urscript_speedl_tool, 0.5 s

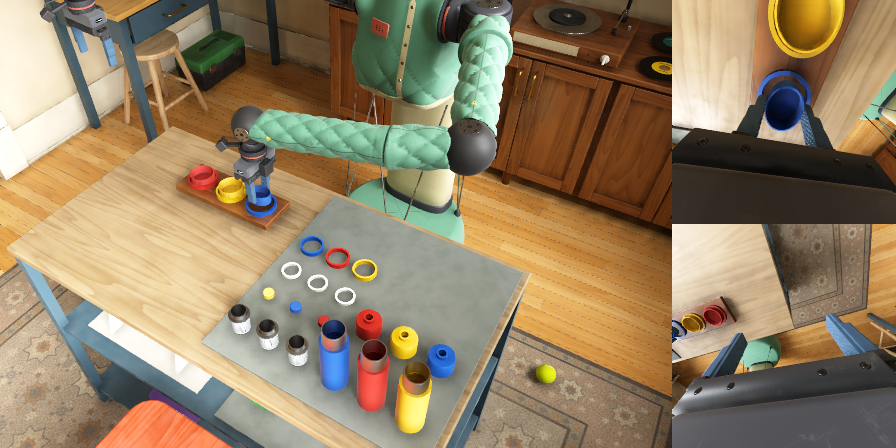R -623 752 1377, 0 100 0, -80 0 60, 110. L -209 1007 1125, 0 100 0, 52 0 85, 47. Base. Camera 1080, -1 71 71, 100 1 0

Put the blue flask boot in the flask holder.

speedl(in_tool([0.000, 0.000, 0.000, 0.00, 0.00, 0.00]), a=5) # right
rq_move(0) # right
speedl(in_tool([0.000, -0.001, 0.010, 0.00, 0.00, 0.00]), a=5) # left
rq_move(156) # left
set_base([0.000, 0.000, 0.000])
